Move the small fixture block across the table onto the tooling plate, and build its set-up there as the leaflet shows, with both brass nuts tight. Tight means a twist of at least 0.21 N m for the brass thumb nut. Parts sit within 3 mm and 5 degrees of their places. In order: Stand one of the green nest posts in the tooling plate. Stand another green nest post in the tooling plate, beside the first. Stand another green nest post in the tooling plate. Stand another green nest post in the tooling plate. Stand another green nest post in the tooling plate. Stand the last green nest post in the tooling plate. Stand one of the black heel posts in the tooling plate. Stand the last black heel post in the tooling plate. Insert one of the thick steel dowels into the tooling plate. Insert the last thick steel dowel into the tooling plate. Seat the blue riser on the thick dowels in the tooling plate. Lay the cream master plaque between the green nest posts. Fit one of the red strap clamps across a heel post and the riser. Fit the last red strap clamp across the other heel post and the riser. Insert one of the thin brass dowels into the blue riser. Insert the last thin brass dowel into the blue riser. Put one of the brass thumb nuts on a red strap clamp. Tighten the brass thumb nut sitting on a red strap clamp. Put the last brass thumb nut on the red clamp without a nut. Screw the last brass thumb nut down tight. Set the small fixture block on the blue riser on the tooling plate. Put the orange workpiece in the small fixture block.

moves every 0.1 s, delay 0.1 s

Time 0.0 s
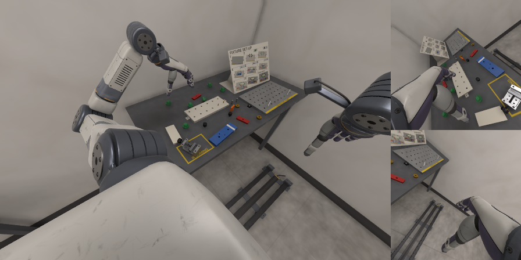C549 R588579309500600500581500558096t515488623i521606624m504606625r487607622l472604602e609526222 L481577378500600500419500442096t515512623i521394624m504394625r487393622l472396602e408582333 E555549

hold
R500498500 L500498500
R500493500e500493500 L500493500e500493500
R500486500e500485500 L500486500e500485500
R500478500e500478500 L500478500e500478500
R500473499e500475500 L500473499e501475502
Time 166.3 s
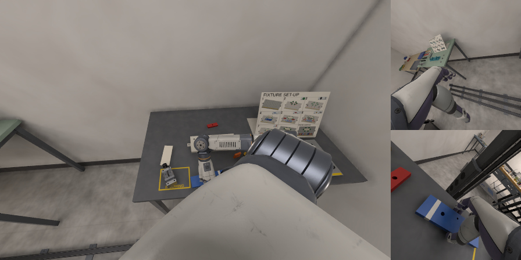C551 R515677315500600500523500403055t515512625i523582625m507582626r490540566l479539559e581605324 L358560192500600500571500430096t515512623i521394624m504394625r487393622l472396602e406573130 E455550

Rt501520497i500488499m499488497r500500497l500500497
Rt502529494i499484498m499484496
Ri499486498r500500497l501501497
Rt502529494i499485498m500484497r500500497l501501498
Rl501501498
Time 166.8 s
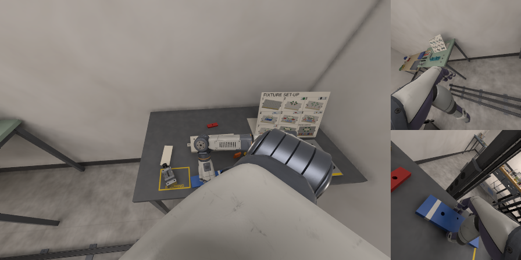C551 R516677315500600500523500403050t515514624i523579625m506579625r490540563l479540556e581605324 L358560192500600500571500430096t515512623i521394624m504394625r487393622l472396602e406573130 E455550

Rr500500497l500500498
hold
Rt502530493m499485496r500501497l500500498
hold
hold
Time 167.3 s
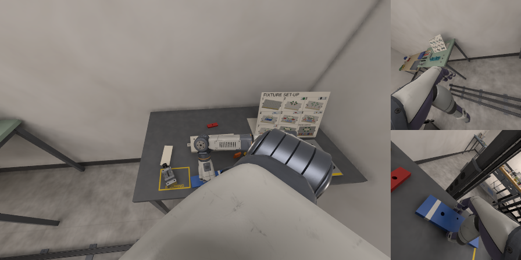C551 R515677315500600500523500403050t515514624i524579625m507579625r490540559l479540554e581605324 L358560192500600500571500430096t515512623i521394624m504394625r487393622l472396602e406573130 E455550

R500496500r500501498l500501499
R500493500
R500490500
R500489500r500501499l500501499
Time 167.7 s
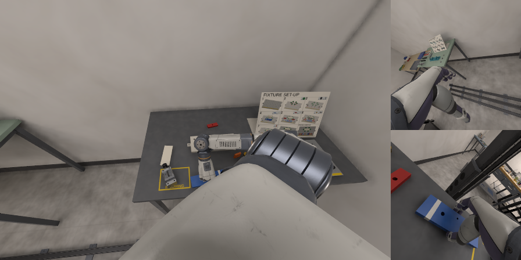C551 R516676315500600500523500403050t515514624i524579625m506579625r490542557l478541552e581605324 L358560192500600500571500430096t515512623i521394624m504394625r487393622l472396602e406573130 E455550

R500487500
R500485500
R500482500
R500478500
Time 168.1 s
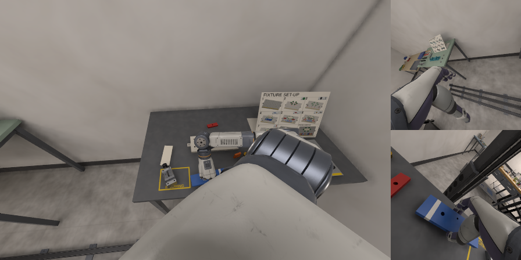C551 R516671315500600500523500403050t515514624i524579625m506579625r490542556l478542551e582603326 L358560192500600500571500430096t515512623i521394624m504394625r487393622l472396602e406573130 E455550

R500467502e505489506
R502458506e507483509
R507456518e509474513
R513462530
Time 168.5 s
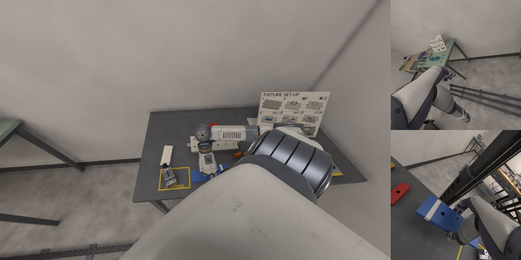C551 R516658317500600500523500403050t515514624i524579625m506579625r490542556l478542551e584598328 L358560192500600500571500430096t515512623i521394624m504394625r487393622l472396602e406573130 E455550

R517471538
R517477538
R513484531
R509489521
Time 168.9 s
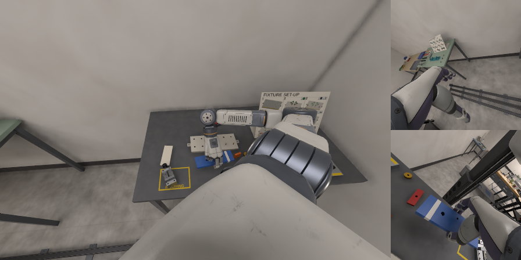C551 R522647330499600499523500403050t515514624i524579625m506579625r490542556l478542551e588585333 L358560192500600500571500430096t515512623i521394624m504394625r487393622l472396602e406573130 E455550

R505494510
R502497504
hold
hold
hold
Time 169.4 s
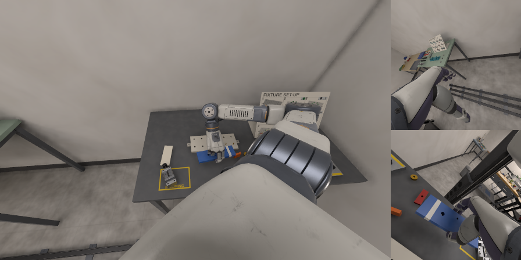C551 R524645335500600499523500403050t515514624i524579625m506579625r490542556l478542551e589582335 L358560192500600500571500430096t515512623i521394624m504394625r487393622l472396602e406573130 E455550

B500500497
B500500489
B500500476
B500500463
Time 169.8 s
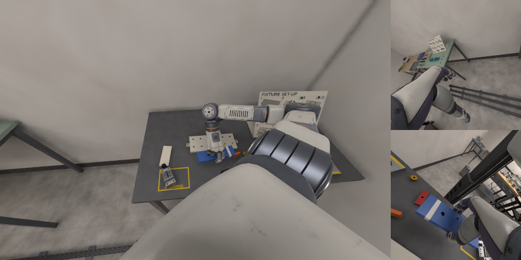C551 R524645335500600500523500403050t515514624i524579625m506579625r490542556l478542551e589582335 L358560192500600500571500430096t515512623i521394624m504394625r487393622l472396602e406573130 E455550

B500500451
B500500441
B500500433
B499499427
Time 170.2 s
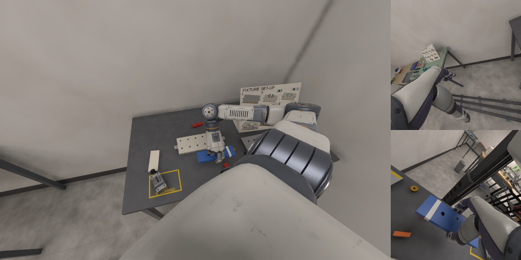C551 R524645335500600500523500403050t515514624i524579625m506579625r490542556l478542551e589582335 L358560192500600500571500429096t515512623i521394624m504394625r487393622l472396602e406573130 E455550

B499499423
B500499420
B500500419
B500500423
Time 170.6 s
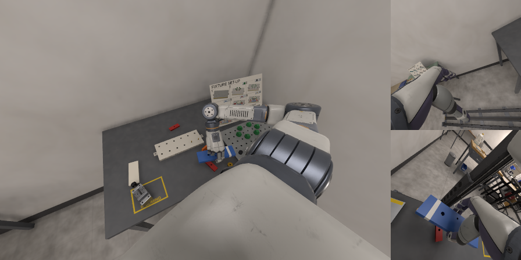C551 R524645335499600500523500403050t515514624i524579625m506579625r490542556l478542551e586582337 L358560192500600500571500429096t515512623i521394624m504394625r487393622l472396602e409572127 E455550

R499498499500500499500 B500500427
B500500434
R500499499 B500500442
B500500451
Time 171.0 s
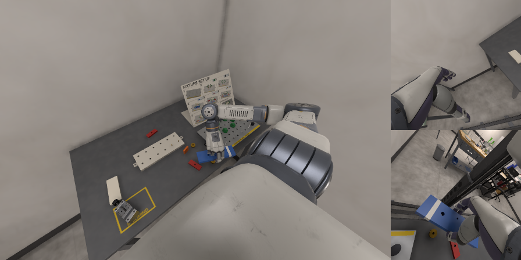C551 R524645335500600499523499403050t515514624i524579625m506579625r490542556l478542551e586582337 L358560192500600500571499429096t515512623i521394624m504394625r487393622l472396602e408572127 E455550

B500500464
B500500475
B500500488
hold
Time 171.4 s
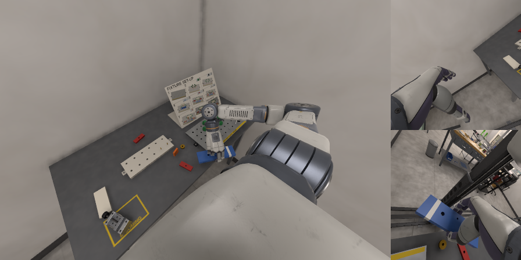C551 R524646335500600499523499403050t515514624i524579625m506579625r490542556l478542551e588582335 L358560192500600500571500429096t515512623i521394624m504394625r487393622l472396602e406572129 E455550

hold
hold
hold
hold
R499499505500503500500
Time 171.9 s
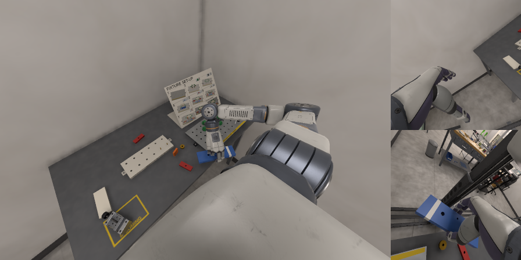C551 R524645335500600499523499403050t515514624i524579625m506579625r490542556l478542551e589582335 L358560192500600500571500430096t515512623i521394624m504394625r487393622l472396602e406573130 E455550

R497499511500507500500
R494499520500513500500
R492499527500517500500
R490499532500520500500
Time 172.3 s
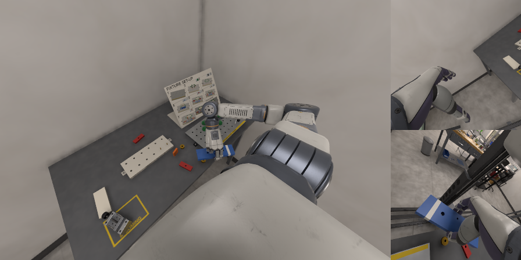C551 R523646339500600499514499401050t515514624i524579625m506579625r490542556l478542551e588583335 L358560192500600500571500430096t515512623i521394624m504394625r487393622l472396602e406573130 E455550

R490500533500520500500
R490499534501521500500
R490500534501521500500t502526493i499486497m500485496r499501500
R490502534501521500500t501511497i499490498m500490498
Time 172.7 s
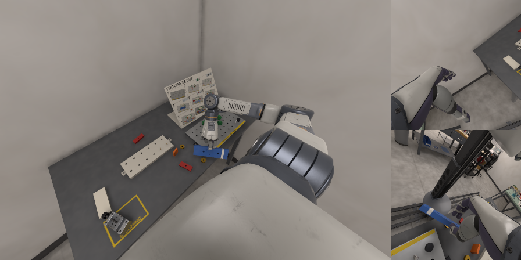C551 R519646350500600499491499400020t516533621i523568624m506568623r490542556l478542551e585586336 L358560192500600500571500430096t515512623i521394624m504394625r487393622l472396602e406573130 E455550

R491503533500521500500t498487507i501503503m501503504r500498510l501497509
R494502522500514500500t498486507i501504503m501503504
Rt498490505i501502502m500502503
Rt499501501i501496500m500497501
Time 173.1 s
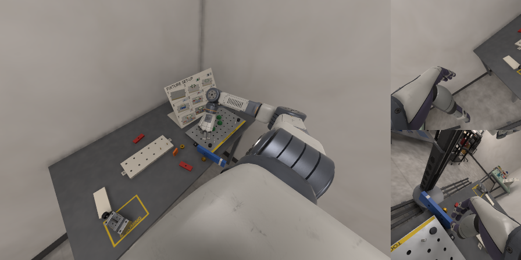C551 R515646364500600499462499408013t516536623i523564625m506563624r490541564l479539558e582589337 L358560192500600500571500430096t515512623i521394624m504394625r487393622l472396602e406573130 E455550

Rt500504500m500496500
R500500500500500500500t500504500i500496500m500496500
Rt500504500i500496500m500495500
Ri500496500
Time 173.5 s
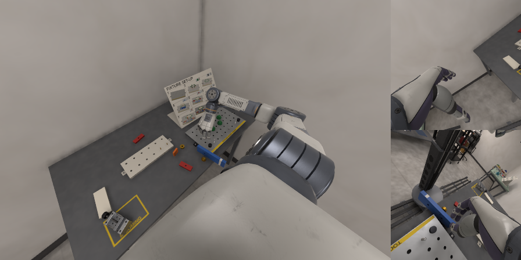C551 R515646364500600499461499408007t515537624i524560625m506559625r490541566l479539560e582589337 L358560192500600500571500430096t515512623i521394624m504394625r487393622l472396602e406573130 E455550

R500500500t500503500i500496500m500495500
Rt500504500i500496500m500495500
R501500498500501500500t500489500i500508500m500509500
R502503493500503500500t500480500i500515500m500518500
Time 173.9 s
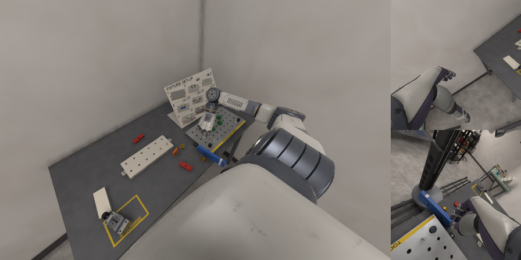C551 R515646364500600499461499408000t515541624i524555625m506553625r490541566l479539560e581590337 L358560192500600500571500430096t515512623i521394624m504394625r487393622l472396602e406573130 E455550

R504506486500505500500i500516500m500518500
R506509478500508500500
R508511474501510500500
R509513471501511501500t500499500
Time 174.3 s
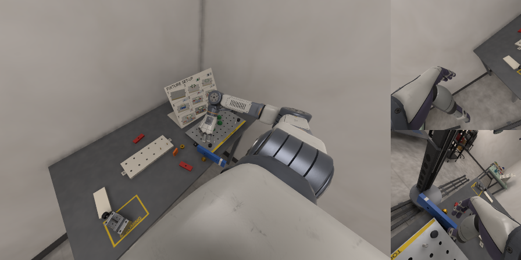C551 R517648359500600499455499411034t515522624i524571625m506572625r490541566l479539560e586588334 L358560192500600500571500430096t515512623i521394624m504394625r487393622l472396602e406573130 E455550

R509515473500510501500
R507520479500508501500
R504523487500506500500
R501522494
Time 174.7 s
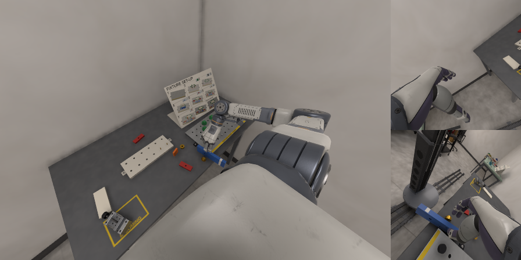C551 R520654349499600500444500417036t515521624i524572625m506573625r490541566l479539560e594584328 L358560192500600500571500430096t515512623i521394624m504394625r487393622l472396602e406573130 E455550

R500517498
hold
R500503500
hold
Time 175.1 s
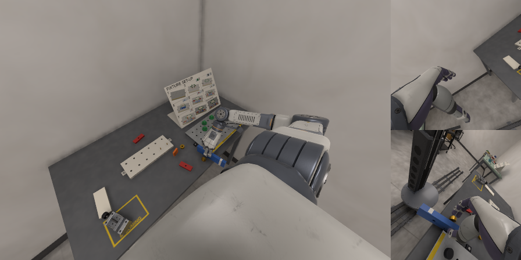C551 R520661347499600500441499419036t515521624i524572625m506573625r490541566l479539560e594587326 L358560192500600500571500430096t515512623i521394624m504394625r487393622l472396602e406573130 E455550

hold
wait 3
R501505500
R501511500
R501516500
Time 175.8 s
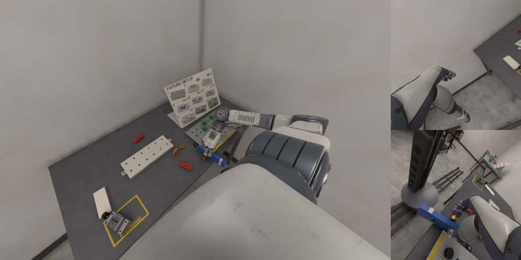C551 R520662347499600500441500419036t515521624i524572625m506573625r490541566l479539560e594588326 L358560192500600500571500430096t515512623i521394624m504394625r487393622l472396602e406573130 E455550

R500516500
R500515500500500499500
R500513500
R500509500
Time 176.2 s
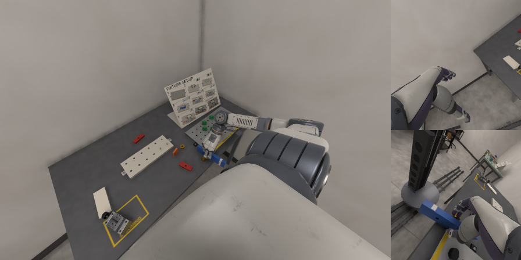C551 R520668347500600500441500419036t515521624i524572625m506573625r490541566l479539560e592592325 L358560192500600500571500430096t515512623i521394624m504394625r487393622l472396602e406573130 E455550

hold
R500500500
Rt500505500i500495500m500495500
hold
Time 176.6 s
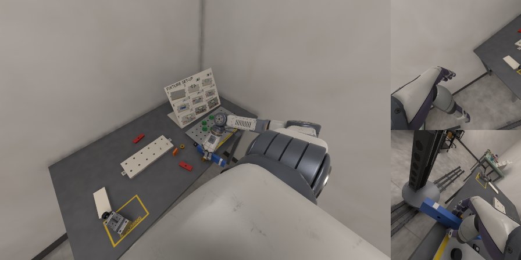C551 R520670347500600500442500419036t515521624i524572625m506573625r490541566l479539560e592593325 L358560192500600500571500430096t515512623i521394624m504394625r487393622l472396602e406573130 E455550

Rt500505500i500495500m500495500
Rt500504500i500495500m500495500
Rt500504500i500495500m500495500
Rt500504500i500495500m500495500
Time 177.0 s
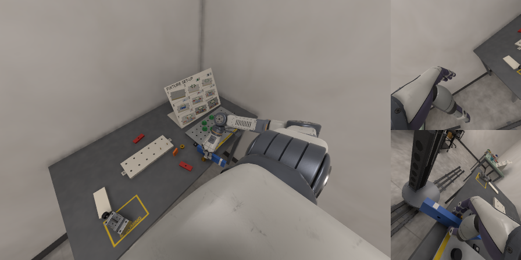C551 R521670347500600500442500419023t515527624i524565625m506565625r490541566l479539560e592593325 L358560192500600500571500430096t515512623i521394624m504394625r487393622l472396602e406573130 E455550

Rt500504500i500495500m500495500
Rt500504500i500495500m500495500
Rt500504500i499500500m500500499
Rt500501500i499498500m500499500
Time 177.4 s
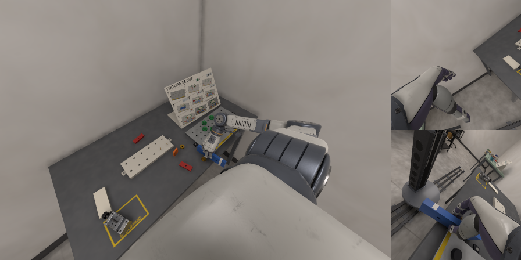C551 R520670347500600500442500419014t515531624i524560626m506560626r490541566l479539560e592593325 L358560192500600500571500430096t515512623i521394624m504394625r487393622l472396602e406573130 E455550

Rt501510497i499493498m500494498r500500499l500500499
Rt502519493i498487495m499488495r500500497l500500497
Rt503526489i498485494m499486493l501500497
Rr500500497
